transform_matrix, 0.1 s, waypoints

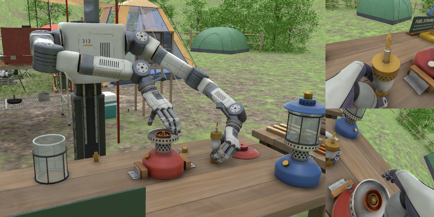R 586 124 167, 4 2 -100, 94 34 4, 96, tips 15 -24 117, 21 117 118, 4 118 119, -13 117 115, -28 113 96. L 607 345 28, -13 -62 -77, -98 20 0, 23, tips 14 -24 125, 24 -60 125, 5 -63 126, -10 -43 55, -22 -42 51. Base. Camera 1548 -340 524, -87 42 -26, 43 90 2
right matrix: -0.344 0.938 0.036 0.586 0.939 0.344 0.019 0.124 0.005 0.040 -0.999 0.167; gripper: 0.096; thumb: 0.015 -0.024 0.117; index: 0.021 0.117 0.118; middle: 0.004 0.118 0.119; ring: -0.013 0.117 0.115; little: -0.028 0.113 0.096
left matrix: -0.152 -0.979 -0.132 0.607 -0.755 0.202 -0.624 0.345 0.638 0.005 -0.770 0.028; gripper: 0.023; thumb: 0.014 -0.024 0.125; index: 0.024 -0.060 0.125; middle: 0.005 -0.063 0.126; ring: -0.010 -0.043 0.055; little: -0.022 -0.042 0.051
base: 0.000 0.000 0.000

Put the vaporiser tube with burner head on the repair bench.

right matrix: -0.344 0.939 0.034 0.586 0.939 0.343 0.010 0.124 -0.003 0.036 -0.999 0.147; thumb: 0.015 -0.022 0.118; index: 0.021 0.110 0.121; middle: 0.004 0.112 0.122; ring: -0.013 0.114 0.118; little: -0.028 0.108 0.099
left matrix: -0.152 -0.979 -0.132 0.608 -0.755 0.202 -0.624 0.347 0.638 0.005 -0.770 0.031; gripper: 0.029; thumb: 0.014 -0.020 0.125; index: 0.023 -0.064 0.125; middle: 0.005 -0.067 0.126; ring: -0.010 -0.043 0.056; little: -0.021 -0.041 0.052
